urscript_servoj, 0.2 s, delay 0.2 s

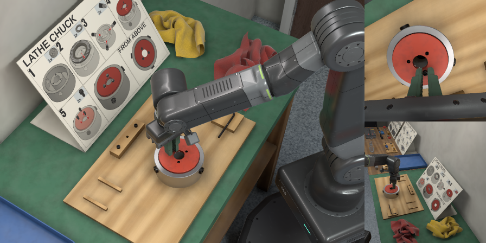R joints 15 23 88 0 69 59, 467 -181 82, 0 0 -100, 96 27 0, 9. Torso joints 347. Camera 715 489 1147, -23 -55 -80, -92 39 -1
servoj([0.2690, 0.3981, 1.5433, -0.0049, 1.1972, 1.0289])
rq_move(235)
set_torso([0.347])

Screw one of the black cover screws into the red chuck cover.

servoj([0.2716, 0.3996, 1.5399, -0.0003, 1.2021, 1.9923])
rq_move(255)
